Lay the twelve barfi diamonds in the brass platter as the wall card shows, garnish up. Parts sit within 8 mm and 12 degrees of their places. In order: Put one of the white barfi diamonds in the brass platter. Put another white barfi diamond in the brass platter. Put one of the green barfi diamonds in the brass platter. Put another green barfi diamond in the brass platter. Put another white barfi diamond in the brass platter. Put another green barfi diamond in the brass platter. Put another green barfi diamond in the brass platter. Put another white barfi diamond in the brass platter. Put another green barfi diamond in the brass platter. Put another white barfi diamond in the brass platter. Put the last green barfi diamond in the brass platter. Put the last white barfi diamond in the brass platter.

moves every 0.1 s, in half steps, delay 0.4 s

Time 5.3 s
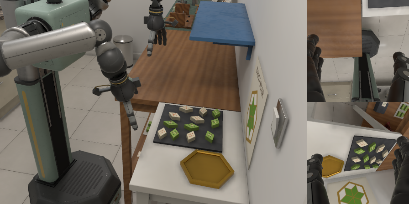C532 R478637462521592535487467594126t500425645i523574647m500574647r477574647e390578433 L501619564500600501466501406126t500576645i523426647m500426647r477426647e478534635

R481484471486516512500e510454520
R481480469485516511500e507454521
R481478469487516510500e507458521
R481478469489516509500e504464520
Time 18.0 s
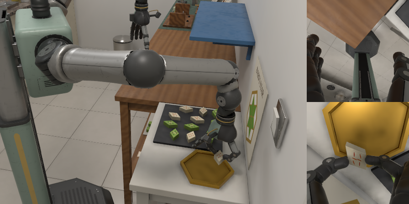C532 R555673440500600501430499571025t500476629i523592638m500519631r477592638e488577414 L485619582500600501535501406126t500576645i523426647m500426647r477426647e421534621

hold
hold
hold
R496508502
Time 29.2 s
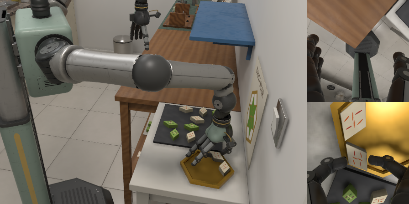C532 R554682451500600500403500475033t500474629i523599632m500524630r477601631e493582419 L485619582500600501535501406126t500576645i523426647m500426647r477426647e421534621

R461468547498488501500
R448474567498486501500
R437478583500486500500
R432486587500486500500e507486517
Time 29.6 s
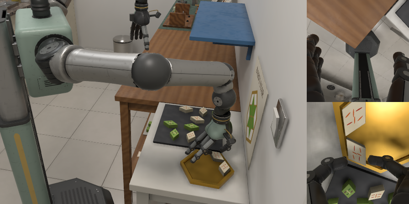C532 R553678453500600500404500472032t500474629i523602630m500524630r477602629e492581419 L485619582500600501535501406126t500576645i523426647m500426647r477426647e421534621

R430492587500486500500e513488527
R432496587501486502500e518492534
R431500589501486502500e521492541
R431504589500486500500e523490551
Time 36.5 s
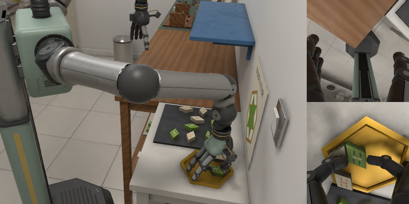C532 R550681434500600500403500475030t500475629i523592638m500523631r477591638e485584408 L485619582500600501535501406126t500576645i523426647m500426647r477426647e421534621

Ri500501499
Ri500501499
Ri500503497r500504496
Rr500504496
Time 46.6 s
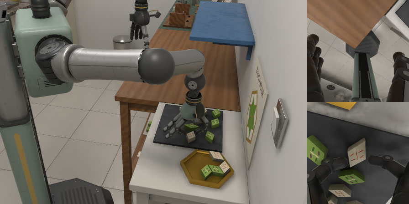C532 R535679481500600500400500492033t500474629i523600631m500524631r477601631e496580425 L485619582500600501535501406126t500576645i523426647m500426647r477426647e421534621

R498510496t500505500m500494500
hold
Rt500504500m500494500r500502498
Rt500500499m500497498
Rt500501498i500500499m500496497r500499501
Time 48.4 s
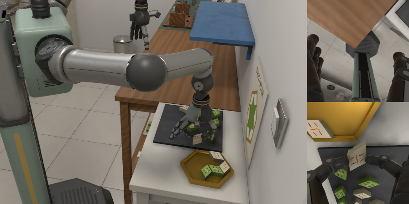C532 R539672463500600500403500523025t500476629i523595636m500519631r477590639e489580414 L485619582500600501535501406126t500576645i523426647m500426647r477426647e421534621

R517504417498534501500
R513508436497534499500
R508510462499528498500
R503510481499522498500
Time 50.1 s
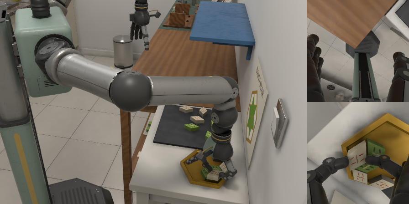C532 R547679425500600500431500572025t500476629i523595636m500520631r477590639e481586403 L485619582500600501535501406126t500576645i523426647m500426647r477426647e421534621

Rt500498500m500502500
R498498501t500497500i500503498m500504500r500505497
Rt500498500i500505496r500509494
Ri500506495r500510493
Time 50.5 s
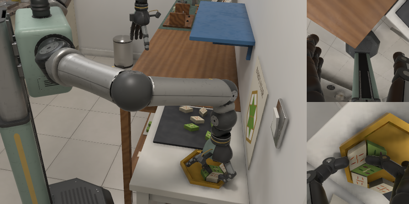C532 R547681426500600500430500572026t500476629i523594636m500520631r477588639e481586404 L485619582500600501535501406126t500576645i523426647m500426647r477426647e421534621

hold
Ri500502498
Rm500501499
hold
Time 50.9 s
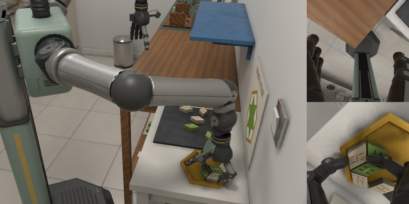C532 R547681426500600500430500572031t500474629i523598634m500523631r477594636e481586404 L485619582500600501535501406126t500576645i523426647m500426647r477426647e421534621

Rr500501499
Ri500501499
Rr500502498
R496494502i500501499
R497486503500502500500
R496474510500506500500
R492470532500512500500
R489472557500516500500
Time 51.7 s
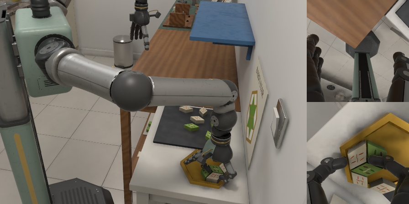C532 R547681426500600500430500572033t500474629i523602630m500524630r477601630e481586404 L485619582500600501535501406126t500576645i523426647m500426647r477426647e421534621

R486476582500516500500
R484480598500516500500
R483486605500516500500e531484539
R483490605500516500500e531474543
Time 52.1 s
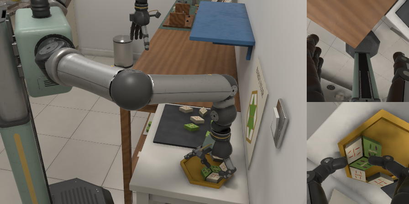C532 R547677429500600500434500575033t500474629i523602629m500524630r477602629e481585404 L485619582500600501535501406126t500576645i523426647m500426647r477426647e421534621

R484492602502516499500e535476553
R482496603502516499500e536484556
R481500605502516499500e535488559
R483502605502516499500
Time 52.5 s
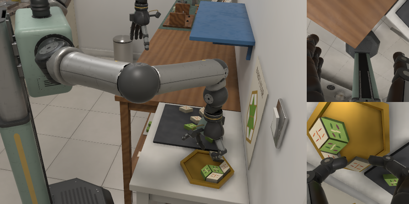C532 R544673449500600500444500583033t500474629i523602629m500524630r477602629e486583410 L485619582500600501535501406126t500576645i523426647m500426647r477426647e421534621

R485504604500516500500
R483508600500516500500
R486514586502516499500
R488516566502514499500
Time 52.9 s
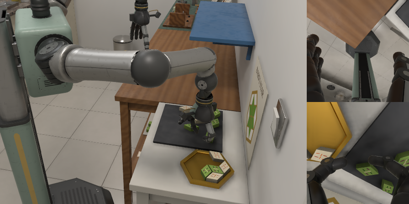C532 R541673471500600500454500589033t500474629i523602629m500524630r477602629e493578421 L485619582500600501535501406126t500576645i523426647m500426647r477426647e421534621

R491518536502512499500
R495518515502510499500
R497512503
R498504501
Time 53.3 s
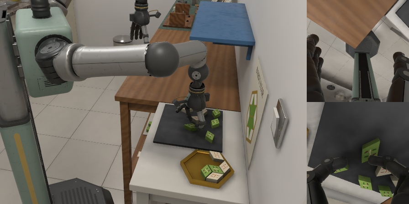C532 R538675492500600499466501594033t500474629i523602629m500524630r477602629e500579435 L485619582500600501535501406126t500576645i523426647m500426647r477426647e421534621

hold
R497498499
hold
hold
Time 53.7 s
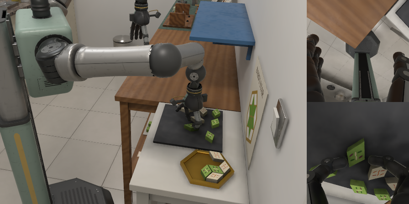C532 R538679497500600500473500596033t500474629i523602629m500524630r477602629e502582439 L485619582500600501535501406126t500576645i523426647m500426647r477426647e421534621

R497498499
hold
R497498499
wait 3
R497506499
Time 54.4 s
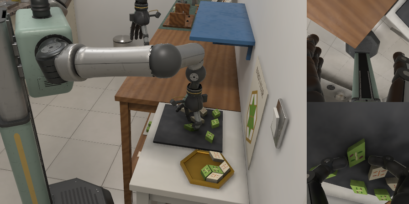C532 R538679497500600500472500596033t500474629i523602629m500524630r477602629e502582438 L485619582500600501535501406126t500576645i523426647m500426647r477426647e421534621

R499514498t500502500m500499501
R499512498t500505500m500496501
Rm500495500
Rt500504500m500495500
Rt500499500m500499500
Rt500500499i500497503m500496498r500497503
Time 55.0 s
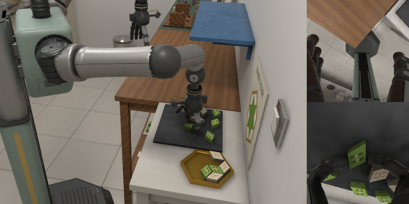C532 R538681497500600500472500596033t500474629i523602629m500524630r477602629e502583438 L485619582500600501535501406126t500576645i523426647m500426647r477426647e421534621

R497498499i500495504r500495505
R497490499t500502499i500494505m500496498r500494505e500490506
R497480499i500494505r500495504
R500466489500492500500t500503499i500494504
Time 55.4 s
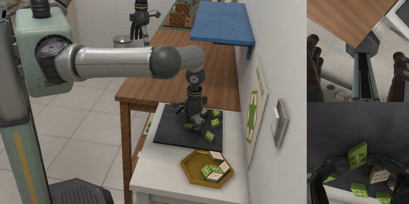C532 R538681497500600500472500596026t500477629i523602629m500521631r477602629e502583438 L485619582500600501535501406126t500576645i523426647m500426647r477426647e421534621

R504460472500484500500i500493505e489472485
R513464443500480500500i500494504r500502499e481464471
R519476416498480501500m500497499e478480457
R524486401498480501500e474492448
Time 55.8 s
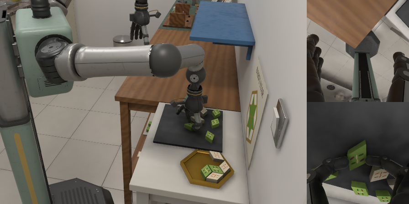C532 R538679497500600500472500596026t500476629i523597634m500520630r477595636e502581438 L485619582500600501535501406126t500576645i523426647m500426647r477426647e421534621

R525492399500480500500
R526494400500480500500
R524496401498480501500r500499501
R523500399498480501500
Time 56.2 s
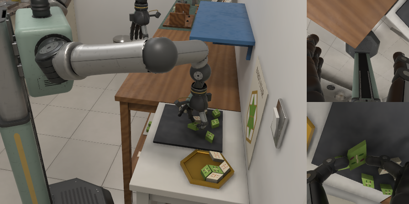C532 R541673485500600500460500591026t500477629i523590639m500520630r477594637e498575431 L484619582500600501535501406126t500576645i523426647m500426647r477426647e421534621

R524500406497480499500
R520504418497480499500
R513506438500482500500
R507510460500484500500
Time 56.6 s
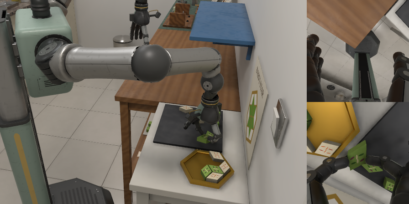C532 R546672463500600500446499584026t500477629i523589639m500520630r477595636e492576420 L485619582500600501535501406126t500576645i523426647m500426647r477426647e421534621

R504512483497488499500
R500506496497492499500
R498500501
hold
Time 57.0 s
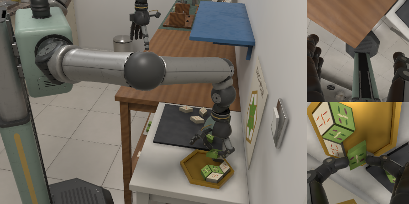C532 R551673445500600501434499575026t500477629i523589639m500520630r477594637e488578414 L485619582500600501535501406126t500576645i523426647m500426647r477426647e421534621

hold
hold
hold
hold
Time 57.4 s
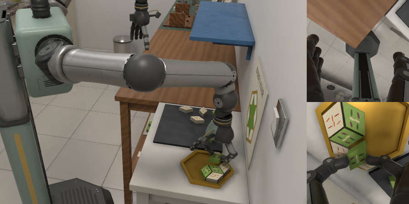C532 R552675443500600500429500571026t500477629i523589639m500520630r477594637e488579414 L485619582500600501535501406126t500576645i523426647m500426647r477426647e421534621

R497496503
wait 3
R498504501
R501508502500502500500
R499510503
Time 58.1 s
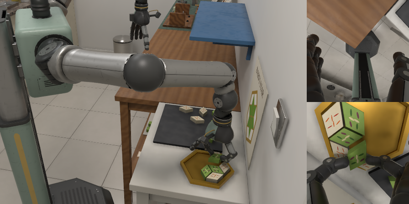C532 R552675443500600500430500571026t500477629i523589639m500520630r477594637e488579414 L485619582500600501535501406126t500576645i523426647m500426647r477426647e421534621

R499512503
R498514501
R498516501
R496514502
R496512502m500498500r500501499
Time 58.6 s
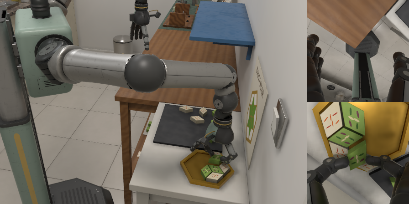C532 R552677443500600500430500572026t500477629i523589639m500520630r477594637e489580414 L485619582500600501535501406126t500576645i523426647m500426647r477426647e421534621

Rt500501500m500499500r500501500
R498502501t500499501m500500499
Rm500501499
Rt500498501r500501500
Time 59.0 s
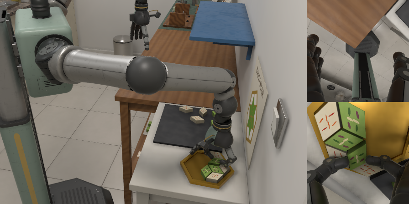C532 R552681443500600500430500572026t500477629i523589639m500520630r477594637e490581415 L485619582500600501535501406126t500576645i523426647m500426647r477426647e421534621

Rt500497501m500502500
Rt500496501m500502500
Rt500495501
Rt500495501
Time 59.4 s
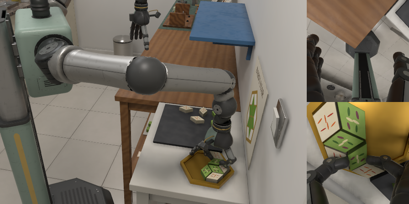C532 R552681443500600500430500572026t500477628i523589639m500521630r477593637e490582415 L484619582500600501535501406126t500576645i523426647m500426647r477426647e421534621

Rt500495501m500501500
Rt500496502
Rt500496502
hold
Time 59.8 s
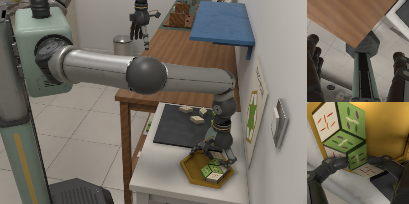C532 R552682443500600500430500572030t500475628i523589639m500523630r477592638e490582415 L485619582500600501535501406126t500576645i523426647m500426647r477426647e421534621

R496498502t500497502
R497488503
R499478509t500498502
R504470531t500501500i500504498r500504497
R508470555500502500500t500503499i500508494r500505496
R511474578i500510493m500501500r500508494
R515480593500502500500i500507494r500507494
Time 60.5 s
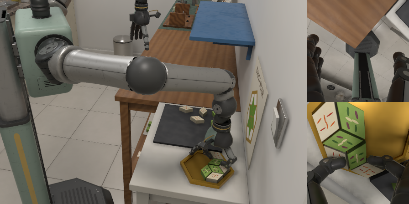C532 R552681443500600500430500572035t500471629i523589639m500523630r477592638e490582415 L485619582500600501535501406126t500576645i523426647m500426647r477426647e421534621

R518484601501502497500t500502500i500508493r500506494
R519488603r500504496
R515492600500502500500i500504496
R516492602500502500500i500504496
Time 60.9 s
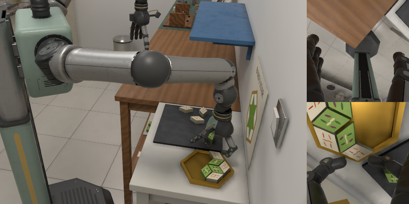C532 R554675454500600500431500572033t500472629i523595636m500524630r477596635e493579420 L485619582500600501535501406126t500576645i523426647m500426647r477426647e421534621

R518494601
R519496603501502497500i500504496
R516498602e518506601
R516500602500502500500e511508610
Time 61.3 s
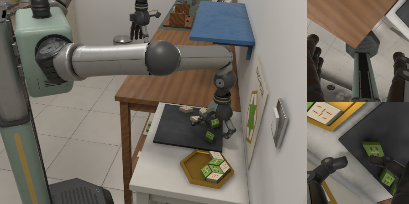C532 R559673475500600500432500573033t500474629i523600632m500524630r477602630e500578436 L485619582500600501535501406126t500576645i523426647m500426647r477426647e421534621

R518502601
R517504599501502497500
R513508583501502497500i500504496
R510512565
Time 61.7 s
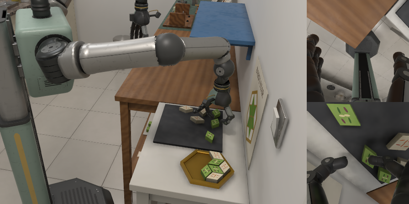C532 R563673497500600500433500574032t500474629i523599632m500524630r477602629e505579455 L485619582500600501535501406126t500576645i523426647m500426647r477426647e421534621

R505516537
R501516513
R498510501i500504496
R497504497500502500500
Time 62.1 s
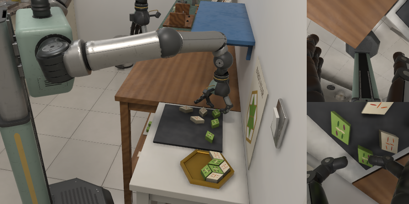C532 R568675518500600500434500575032t500474629i523599633m500524630r477602629e505583479 L485619582500600501535501406126t500576645i523426647m500426647r477426647e421534621

hold
R496498500i500504496
hold
hold
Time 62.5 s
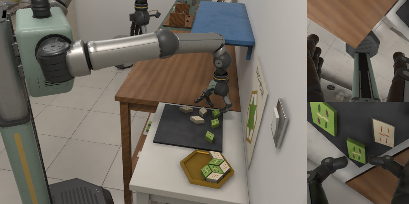C532 R569678523501600500434500575032t500474629i523598633m500524630r477602629e504588487 L485619582500600501535501406126t500576645i523426647m500426647r477426647e421534621

R496506495
R496516495i500504496
R495518498
R495512498
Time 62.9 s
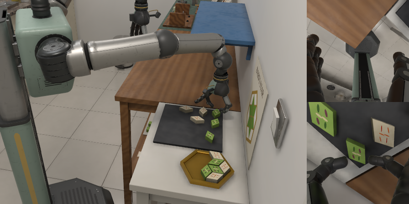C532 R569678523500600500435500576032t500474629i523598633m500524630r477602629e504588488 L485619582500600501535501406126t500576645i523426647m500426647r477426647e421534621

R495506498i500507494
hold
Ri500504496
Rt500502500i500501499m500499501
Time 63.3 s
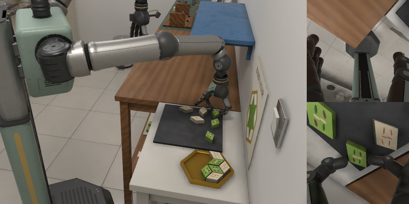C532 R569681523500600500435500576032t500474629i523598633m500524630r477602629e504590488 L485619582500600501535501406126t500576645i523426647m500426647r477426647e421534621

Rt500505500m500495501
Rm500495500
Rm500495500
Rt500499499m500498499
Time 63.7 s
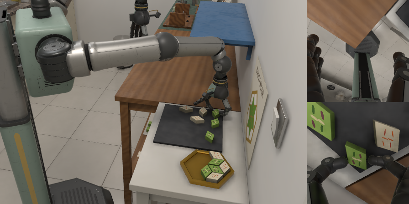C532 R569682523500600500435500576032t500474629i523603629m500524630r477602629e504590488 L485619582500600501535501406126t500576645i523426647m500426647r477426647e421534621

Rt500500499i500499500m500496498r500497503
Rt500501498i500497502r500496504
R497490497t500502499i500496503m500496499r500494505
R496480495t500503499i500498501r500494505
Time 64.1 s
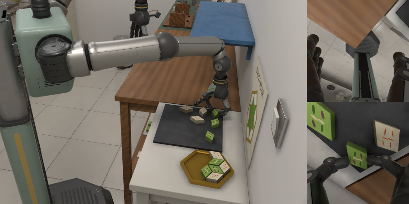C532 R569682523500600500435500576026t500477630i523601631m500521631r477602629e504590488 L485619582500600501535501406126t500576645i523426647m500426647r477426647e421534621

R492468486r500495504
R486462471500498500500i500502498r500495504
R478468442r500497502
R471480415500498500500
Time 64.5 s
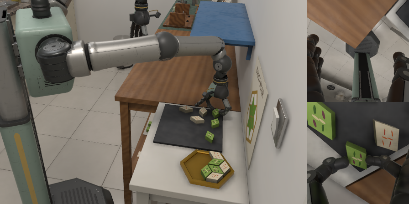C532 R569681523500600500435500576026t500477629i523594637m500520631r477597634e504590488 L485619582500600501535501406126t500576645i523426647m500426647r477426647e421534621

R468488403
R468490403i500504497m500496498r500498501e494480396
R467494401501498502500e487484401
R467496405r500497502
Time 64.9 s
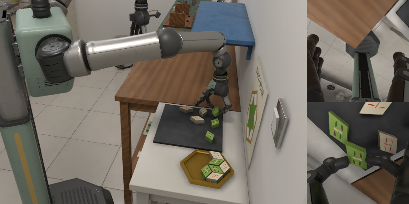C532 R566674514501600500434501575025t500477629i523590639m500520631r477592638e506583476 L484619582500600501535501406126t500576645i523426647m500426647r477426647e421534621

R466496404498498501500
R468496403498498501500
R468500403
R469500405501498502500
